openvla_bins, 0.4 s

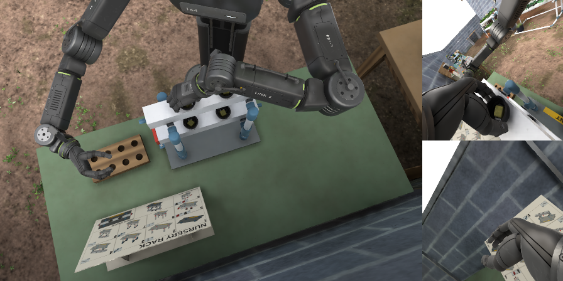R -300 65 880, 100 -7 2, 7 97 -24, 24, tips 12 21 105, 18 58 105, 4 57 106, -10 58 102, -23 60 92. L -72 -119 880, 1 26 97, 100 -6 0, 50, tips 13 -8 105, 18 -70 106, 3 -70 105, -11 -64 102, -24 -65 92. Base. Camera 1215, 0 -25 -97

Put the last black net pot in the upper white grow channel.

128 128 128 128 128 128 75 128 128 128 128 128 128 128 128 128 128 128 128 128 128 128 153 116 99 128 128 128 231 128 137 128 128 119 128 128 119 128 128 114 128 128 115 126 128 128 128
